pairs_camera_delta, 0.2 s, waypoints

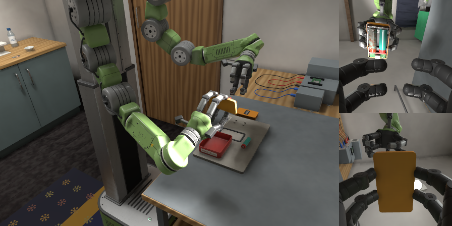R 166 -29 864, 64 -62 46, -23 -72 -65, 47, tips 19 -32 145, 18 32 145, -18 31 145, -18 -32 145. L 241 -91 961, -39 74 -54, 18 64 75, 30, tips 18 28 133, 18 -18 128, -18 -19 127, -18 18 128. Base. Camera 750, -6 -85 -53

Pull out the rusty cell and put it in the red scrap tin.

R: position x=+0 y=+0 z=+0 rotation rx=+0.0 ry=+0.0 rz=-0.1 grip=-15 thumb thumb_x=+0 thumb_y=+48 thumb_z=-26 index index_x=+0 index_y=-62 index_z=-44 middle middle_x=+0 middle_y=-62 middle_z=-44 ring ring_x=+0 ring_y=+62 ring_z=-43 | L: position x=-30 y=+14 z=-51 rotation rx=-5.3 ry=+5.2 rz=+1.6 grip=+8 thumb thumb_x=+0 thumb_y=-1 thumb_z=-2 index index_x=+0 index_y=-8 index_z=+3 middle middle_x=+0 middle_y=-8 middle_z=+3 ring ring_x=+0 ring_y=+8 ring_z=+3 | base forward=+0 left=+0 turn_left=+0.0
